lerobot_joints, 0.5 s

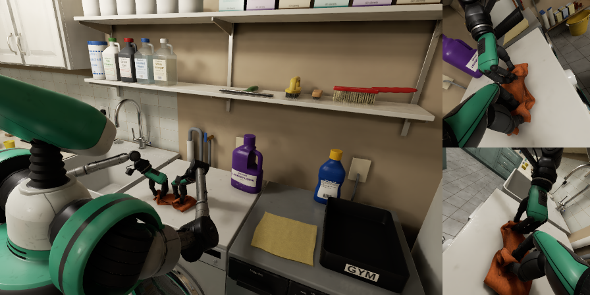R joints 61 3 -43 65 63 -79 -44, 550 82 878, -1 1 -100, 10 99 1, 3, tips 16 33 125, 22 51 126, 6 51 126, -13 47 122, -28 49 110. L joints 50 50 -43 95 82 -67 -35, 529 187 868, 1 0 -100, -45 89 -1, 4, tips 14 -33 125, 21 -53 126, 2 -52 126, -13 -49 122, -27 -49 110. Torso joints 243. Base. Camera -155 -549 1510, 80 48 -37, 52 -85 3
{"right_j1.pos": 61.1, "right_j2.pos": 2.5, "right_j3.pos": -43.5, "right_j4.pos": 65.0, "right_j5.pos": 63.3, "right_j6.pos": -79.0, "right_j7.pos": -43.8, "right_grip.pos": 3, "right_thumb_x.pos": 16.4, "right_thumb_y.pos": 32.7, "right_thumb_z.pos": 124.9, "right_index_x.pos": 21.6, "right_index_y.pos": 50.5, "right_index_z.pos": 125.7, "right_middle_x.pos": 6.3, "right_middle_y.pos": 51.3, "right_middle_z.pos": 125.6, "right_ring_x.pos": -13.2, "right_ring_y.pos": 47.3, "right_ring_z.pos": 121.7, "right_little_x.pos": -27.6, "right_little_y.pos": 49.1, "right_little_z.pos": 109.5, "left_j1.pos": 49.8, "left_j2.pos": 50.1, "left_j3.pos": -43.2, "left_j4.pos": 95.1, "left_j5.pos": 82.5, "left_j6.pos": -66.7, "left_j7.pos": -35.2, "left_grip.pos": 4, "left_thumb_x.pos": 14.0, "left_thumb_y.pos": -33.4, "left_thumb_z.pos": 124.9, "left_index_x.pos": 20.6, "left_index_y.pos": -53.1, "left_index_z.pos": 125.7, "left_middle_x.pos": 2.4, "left_middle_y.pos": -51.6, "left_middle_z.pos": 126.1, "left_ring_x.pos": -12.7, "left_ring_y.pos": -48.9, "left_ring_z.pos": 122.3, "left_little_x.pos": -27.1, "left_little_y.pos": -49.1, "left_little_z.pos": 109.6, "t1.pos": 243.3, "forward.pos": 0.0, "left.pos": 0.0, "turn_left.pos": 0.0}

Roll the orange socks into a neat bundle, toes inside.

{"right_j1.pos": 61.2, "right_j2.pos": 2.4, "right_j3.pos": -43.4, "right_j4.pos": 64.6, "right_j5.pos": 63.3, "right_j6.pos": -78.9, "right_j7.pos": -44.0, "right_grip.pos": 96, "right_thumb_x.pos": 15.0, "right_thumb_y.pos": -12.1, "right_thumb_z.pos": 122.9, "right_index_x.pos": 23.3, "right_index_y.pos": 104.3, "right_index_z.pos": 124.8, "right_middle_x.pos": 3.9, "right_middle_y.pos": 102.4, "right_middle_z.pos": 125.9, "right_ring_x.pos": -15.9, "right_ring_y.pos": 105.3, "right_ring_z.pos": 122.5, "right_little_x.pos": -29.6, "right_little_y.pos": 100.1, "right_little_z.pos": 104.4, "left_j1.pos": 49.7, "left_j2.pos": 49.9, "left_j3.pos": -43.4, "left_j4.pos": 94.6, "left_j5.pos": 82.4, "left_j6.pos": -66.6, "left_j7.pos": -35.5, "left_grip.pos": 0, "left_thumb_x.pos": 21.2, "left_thumb_y.pos": -81.6, "left_thumb_z.pos": 97.7, "left_index_x.pos": 19.3, "left_index_y.pos": -28.5, "left_index_z.pos": 113.3, "left_middle_x.pos": 5.1, "left_middle_y.pos": -36.8, "left_middle_z.pos": 118.2, "left_ring_x.pos": -12.2, "left_ring_y.pos": -47.5, "left_ring_z.pos": 121.3, "left_little_x.pos": -27.0, "left_little_y.pos": -49.1, "left_little_z.pos": 109.6, "t1.pos": 243.0, "forward.pos": 0.0, "left.pos": 0.2, "turn_left.pos": 0.0}
